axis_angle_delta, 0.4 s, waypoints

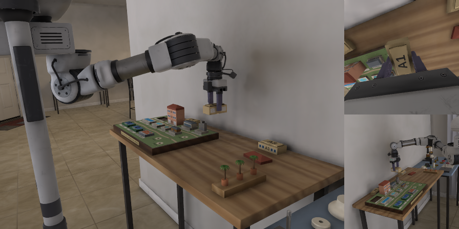R 800 -20 965, 0 0 -100, -9 -100 0, 49. Base. Camera 97 -851 1178, 49 84 -21, 86 -51 -5

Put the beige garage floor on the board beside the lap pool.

position: -1.1 11.4 3.3; rotation: 0.00 0.00 -1.00 24.5; gripper: 4.0
base: 0.0 0.0 0.0
